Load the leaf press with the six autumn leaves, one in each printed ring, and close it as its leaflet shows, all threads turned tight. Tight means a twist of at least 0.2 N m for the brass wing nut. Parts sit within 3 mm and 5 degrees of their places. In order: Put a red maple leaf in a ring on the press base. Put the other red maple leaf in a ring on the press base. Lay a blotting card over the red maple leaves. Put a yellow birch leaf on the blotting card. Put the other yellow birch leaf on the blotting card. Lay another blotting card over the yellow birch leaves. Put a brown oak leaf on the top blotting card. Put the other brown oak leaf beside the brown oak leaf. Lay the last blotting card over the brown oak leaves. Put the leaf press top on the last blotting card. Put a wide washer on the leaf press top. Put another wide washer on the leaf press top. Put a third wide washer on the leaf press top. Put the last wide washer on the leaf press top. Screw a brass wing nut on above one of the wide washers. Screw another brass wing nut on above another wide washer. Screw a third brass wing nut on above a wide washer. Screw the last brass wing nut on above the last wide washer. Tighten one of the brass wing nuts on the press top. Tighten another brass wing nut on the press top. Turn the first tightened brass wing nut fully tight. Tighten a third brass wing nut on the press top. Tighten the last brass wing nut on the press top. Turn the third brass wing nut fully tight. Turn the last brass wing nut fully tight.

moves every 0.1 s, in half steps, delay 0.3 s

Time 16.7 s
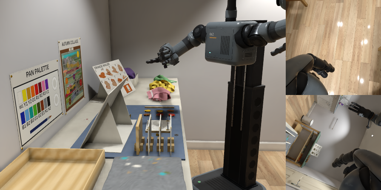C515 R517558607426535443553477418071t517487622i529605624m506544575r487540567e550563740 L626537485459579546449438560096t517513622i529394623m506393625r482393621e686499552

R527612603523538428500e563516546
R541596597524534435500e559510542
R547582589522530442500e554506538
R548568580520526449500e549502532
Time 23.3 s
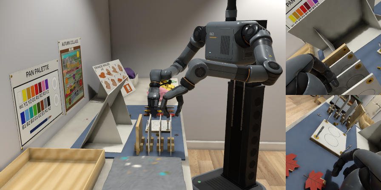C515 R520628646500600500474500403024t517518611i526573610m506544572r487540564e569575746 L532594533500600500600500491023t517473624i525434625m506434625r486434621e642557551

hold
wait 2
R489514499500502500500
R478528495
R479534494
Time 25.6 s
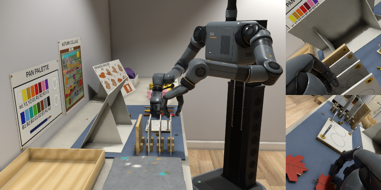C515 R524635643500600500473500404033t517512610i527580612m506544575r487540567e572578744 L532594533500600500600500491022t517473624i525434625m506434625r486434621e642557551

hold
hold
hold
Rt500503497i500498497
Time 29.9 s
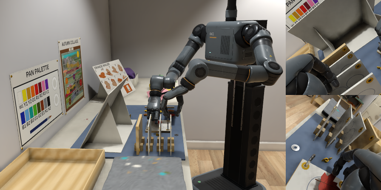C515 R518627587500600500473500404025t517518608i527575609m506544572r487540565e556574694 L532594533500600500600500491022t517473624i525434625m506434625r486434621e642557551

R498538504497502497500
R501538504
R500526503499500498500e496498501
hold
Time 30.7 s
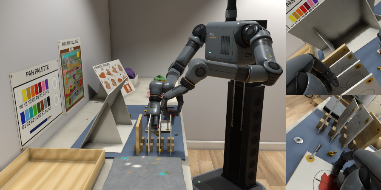C515 R518634588502600499472499404025t517518608i527575609m506544572r487540565e556575694 L532594533500600500600500491022t517473624i525434625m506434625r486434621e642557551

Rt500499500i500500499m500500501r500500501
Rt500498500i500501500m500500502r500500502
Ri500502500m500500503
Rt500497500m500500502
hold
Ri500502501
Rt500498501
Ri500502501
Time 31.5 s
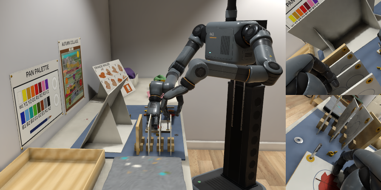C515 R518634588502600499472499404027t517517607i527576609m506544575r487540566e556575694 L532594533500600500600500491022t517473624i525434625m506434625r486434621e642557551

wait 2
R501494502t500495503i500506503
R501482502t500494503
R501460504t500497502i500504502
R505442512t500501500i500499500
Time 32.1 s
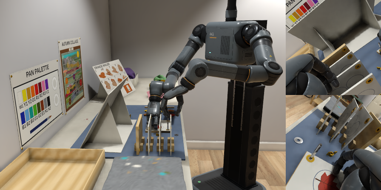C515 R518634588502600499472499404029t517515608i527577609m506544575r487540566e556575694 L532594533500600500600500491022t517473624i525434625m506434625r486434621e642557551

R515442542
R528454573
R534472592501500502500
R535484596
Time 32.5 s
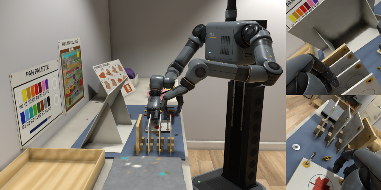C515 R519623592502600499472499404033t517513610i527581612m506544575r487540567e555575700 L532595533500600500600500491022t517473624i525434625m506434625r486434621e642557551

R536496598
R536504598503498500500
R538510597
R536518595
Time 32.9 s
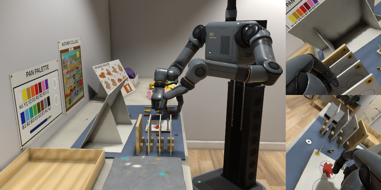C515 R526619612501600498472499404033t517513610i527580612m506544575r487540567e560579721 L532594534500600500600500491022t517473624i525434625m506434625r486434621e642557551

R534526592
R530530585
R525530566
R516526544501498502500
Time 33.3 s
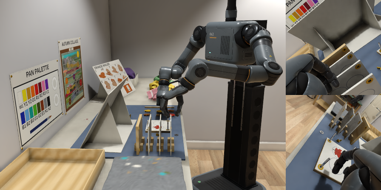C515 R533621630500600499472499404033t517513610i527580612m506544575r487540567e566579736 L532594533500600500600500491022t517473624i525434625m506434625r486434621e642557551

R508516522
hold
hold
R503506495502494499500 L494520502500502500500
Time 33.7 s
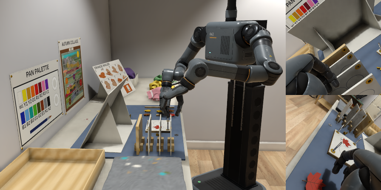C515 R538627643499600499473499404033t517513610i527580612m506544575r487540567e575575750 L532594534500600500600500491022t517473624i525434625m506434625r486434621e642557551

R508512494502486499500 L490540506
R509516489500482500500 L492546506
R511516488500482500500 L497540503
R511516488500482500500 L502524499
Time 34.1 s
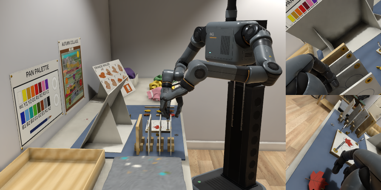C515 R538628643500600500476500403033t517513610i527580612m506544575r487540567e574575750 L531597534500600500600500490022t517473624i525434625m506434625r486434621e642557551

R511516491500482500500
R508520494500488500500
R504524499502494499500
R502516499
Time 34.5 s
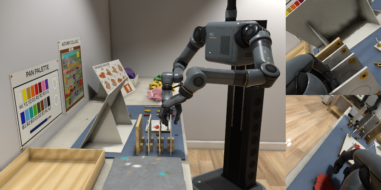C515 R541632640500600500491500400033t517513610i527580612m506544575r487540567e569574748 L531604534500600500600500490022t517473624i525434625m506434625r486434621e641560553

hold
hold
hold
Rt500505497i500495497 Lt500494500i499507500m500505500r500505500
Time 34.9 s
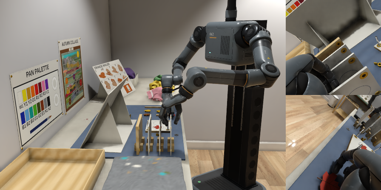C515 R541636640500600501494501400033t517513610i527580612m506544575r487540567e569574747 L531604534500600500600500490022t517473624i525434625m506434625r486434621e641560553

hold
Rt500504498i500495498 Lt500494500i499507500m500505500r500506500
Ri500500499 Lt500494500i499507500m500505500r500506500
Rm500500499r500500499 Lt500494500i499507500m500505500r500506500
Rm500500498 Lt500494500i499507499m500506500r501506500
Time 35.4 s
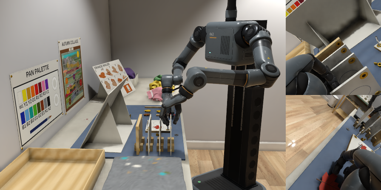C515 R541635639500600501494501400027t517517608i527576609m506544575r487540567e569574747 L531604534500600500600500490011t517467624i525441625m506439625r486439621e641560553

Rr500500498 Lt500494500m500506500r501506500
Lt500498499m500503500
Rm500500499 Lt502484494i499511496m500503498r500503499
Lt504470486i498518492m500506496r500505498
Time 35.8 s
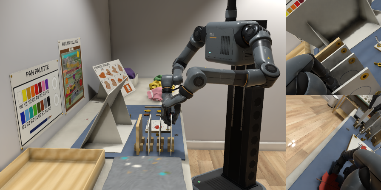C515 R541635640500600501494501400027t517517608i527577608m506544573r487540565e569574747 L531604534500600500600500490001t517463625i524446626m506445625r487446622e641560553

Lt506461478i498524488m500509494r501507497
Lt506462479
Li498524488m500509495
Lt506463480
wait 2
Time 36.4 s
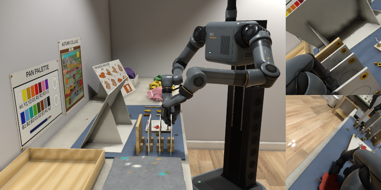C515 R541635640500600501494501400027t517517608i527577608m506544572r487540565e569574747 L531604534500600500600500490000t516461624i524447625m506446624r487447622e641560553

R500498500i500499501 L501490502499500498500
L500474500
L500462500500500500500
L500458500
R500498500 L500458500
L500462500
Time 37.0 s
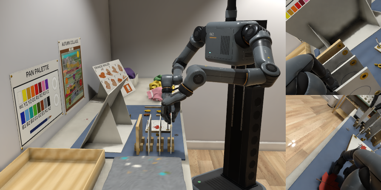C515 R541635639500600501494501400027t517517608i527577609m506544572r487540565e569574747 L531600534500600500599500490000t516461624i524447625m506446624r487447622e641559553

R500498500t500501500 L500472500
L500486500
R500498500
hold
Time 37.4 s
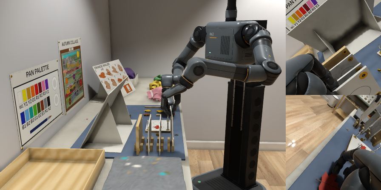C515 R541635639500600501494501400027t517517608i527577609m506544572r487540565e569574747 L531592534500600500600500490000t516461623i524447625m506447624r487448621e641556551

R500492500
R501484502
R497470497
R494452490500504500500
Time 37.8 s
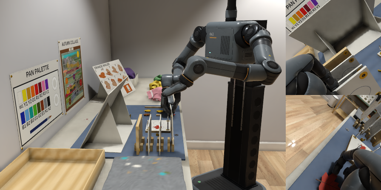C515 R541635639500600501494501400027t517517608i527577609m506544572r487540565e569574747 L531591534500600500600500490000t516461623i524447625m506447624r487448621e641556551

R484438472500506500500
R473436452500510500500
R460444434500512500500 Lt507463480i498525488m500508496r501507497
R454460424500512500500
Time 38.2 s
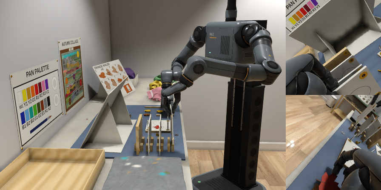C515 R539625637500600501492501400027t517517608i527577609m506544572r487540564e566573746 L531591534500600500600500490000t516461623i524447625m506447624r487448621e640556551

R450480419500512500500
R448502418498512501500
R452522422498512501500
R457540429498512501500i500499499
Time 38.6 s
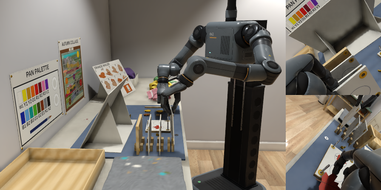C515 R530616621500600501483501401027t517517608i527577609m506544572r487540564e558575730 L531591534500600500600500490000t517461624i524447626m506447624r487449621e641556551

R466548445498510501500
R477546464498508501500
R487532482
hold
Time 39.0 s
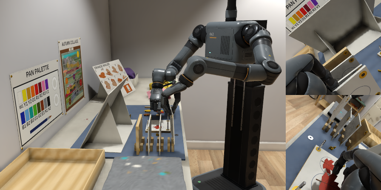C515 R522622607501600501475501403027t517517608i527577609m506544572r487540564e555576717 L531591534500600500600500490000t517461624i524447626m506447624r487449621e641556551

hold
R501502502
hold
R501508502503500497500
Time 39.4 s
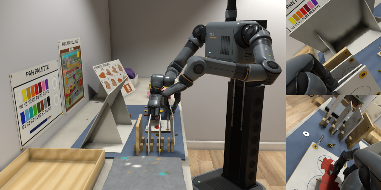C515 R519627603500600500473500404027t517517608i527577609m506544572r487540564e556577711 L531591534500600500600500490000t517461624i524447626m506447624r487449621e641556551

R501518502509502492500
R503526500511502491500
R501528502506500495500 Li498526487m500507497
R501520502503500497500i500499500
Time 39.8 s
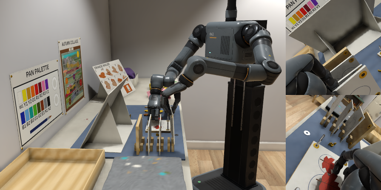C515 R520629604503600503472504404027t517517608i527577609m506544572r487540564e555576709 L531591534500600500600500490000t517461624i524447626m506447624r487449621e641556551

R500508500
R500502500
hold
hold
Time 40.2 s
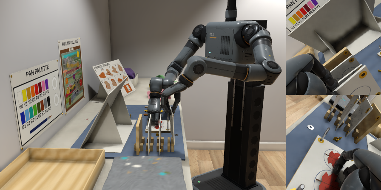C515 R520633604506600507472508404027t517517608i527576608m506544572r487540564e555576707 L531591534500600500600500490000t517461624i524447626m506447624r487449621e641556551

hold
Rt500501500
Rt500499500i500501500
Rt500498500i500502501
hold
Ri500502502
hold
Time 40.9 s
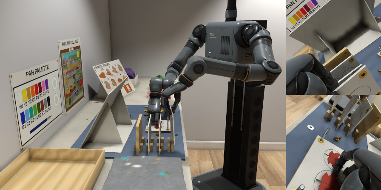C515 R520633604506600506472508404027t517517608i527576608m506544572r487540564e555576707 L531591534500600500600500490000t517461624i524447626m506447624r487449621e641556551

Ri500502502
Ri500503502
hold
Ri500504502
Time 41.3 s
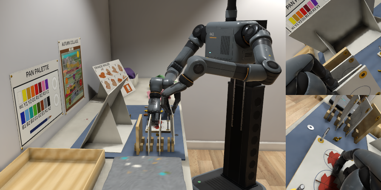C515 R520633604505600506472508404029t517515608i527577609m506544572r487540564e555576707 L531591534500600500600500490000t517461624i524447626m506447624r487449621e641556551

R500498500t500501500i500502500
R500490500
R500472500i500502499 L503490510494506500500
R500450503i500499499m500500501r500500501 L513470531487514500500
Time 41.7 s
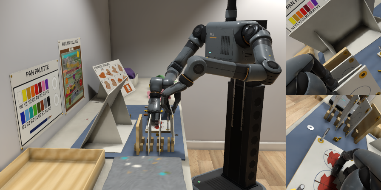C515 R520633604505600506472507404029t517515608i527577609m506544572r487540564e555576707 L531591534500600500600500490000t517461624i524447626m506447624r487449621e641556551

R502446527498502501500i500498500m500500502 L521456553477522501500
R506458566498504501500i500498500r500500502 L526450570469530503500
R508476593497506503500 L522460581464536504500
R506488603497506503500 L514474588464538504500
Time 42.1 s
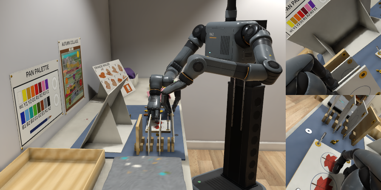C515 R520626604505600506472508404029t517516608i527579609m506544573r487540565e554576711 L532588538499600493599499483000t517461624i524447626m506447624r487449621e644555550

R506498603497506503500 L509490590464536501500
R506504600498506501500 L504496588464536501500
R506508600498506501500 L505498585464536504500
R506510600498506501500 L506502581464538504500
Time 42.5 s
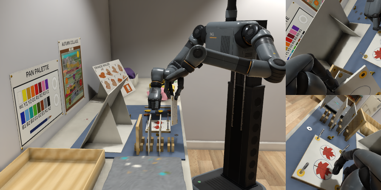C515 R521621624503600504468504405028t517516608i527577609m506544574r487540566e560576731 L536580555491595468591495459000t517461624i524447626m506447624r487449621e647553549

R508516599497506503500 L507504576466538503500
R507520594497506503500 L504508563466536503500
R506520581500506503500 L503516547464536501500
R504518560500504503500 L501520536463538503500
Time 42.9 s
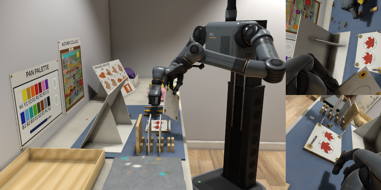C515 R522623645502600501463502407028t517516608i527577609m506544574r487540566e569572751 L537580572477583448577483439000t517461624i524447626m506447624r487449621e645554549

R501514536500504500500 L501522528464538504500
R502508514 L502524527464536504500
R500502503500500500500 L502524524464536504500
R500500500 L502524524464538504500
